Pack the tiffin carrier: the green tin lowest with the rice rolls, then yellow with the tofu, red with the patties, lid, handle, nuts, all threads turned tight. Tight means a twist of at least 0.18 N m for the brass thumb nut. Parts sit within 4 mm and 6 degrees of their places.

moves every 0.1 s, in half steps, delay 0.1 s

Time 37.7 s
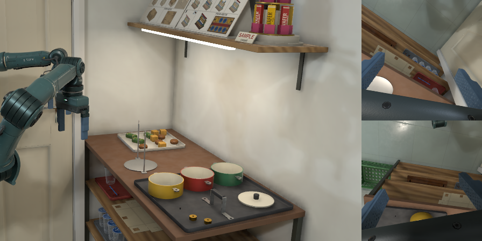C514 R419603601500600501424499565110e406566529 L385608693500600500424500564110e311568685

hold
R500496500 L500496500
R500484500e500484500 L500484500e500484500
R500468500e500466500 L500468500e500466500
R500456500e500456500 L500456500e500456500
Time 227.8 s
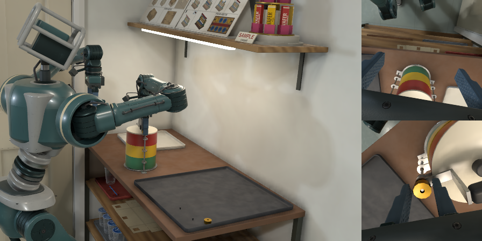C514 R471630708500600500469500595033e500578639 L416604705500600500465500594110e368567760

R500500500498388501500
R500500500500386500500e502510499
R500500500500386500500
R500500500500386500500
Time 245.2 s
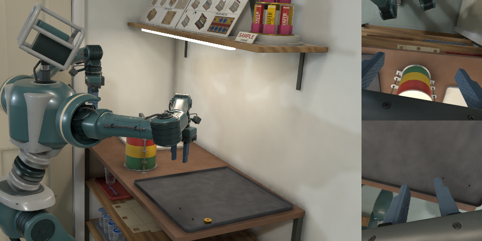C514 R510638640500600500590500456037e494590568 L416604705500600500465500594110e368567760

R554532414498440500500
R554532412500440500500
R552532412500442502500
R552534412498442501500e461532464
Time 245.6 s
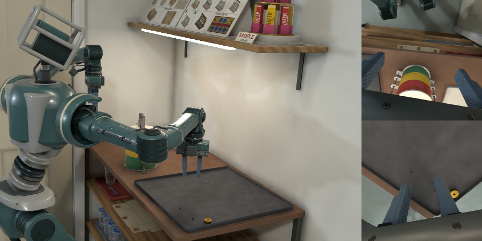C514 R521646621500600501600500498037e485598557 L416604705500600500465500594110e368567760

R552532414498442500500e469532474
R551532418498442500500
R545532426498448500500
R536534439500458502500
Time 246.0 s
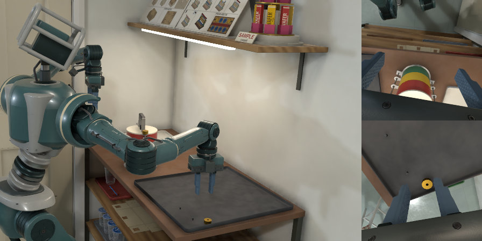C514 R532653604500600500593500538037e479603551 L416604705500600500465500594110e368567760

R524540461500474500500
R513544479498486500500
R504528493498494500500
R500510500500498500500
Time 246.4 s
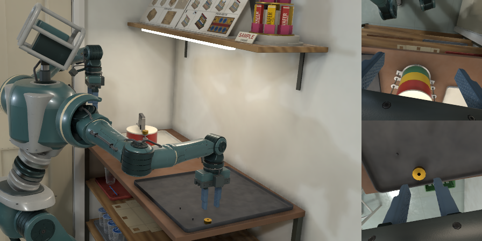C514 R535661598500600500587500550037e478603550 L416604705500600500465500594110e368567760

hold
hold
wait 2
R498528501e498506500
R495556503
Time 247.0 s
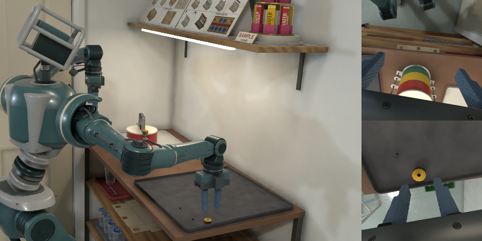C514 R535663598500600500587500550037e478603550 L416604705500600500465500594110e368567760

R496562501
R496552501
R498530500
hold
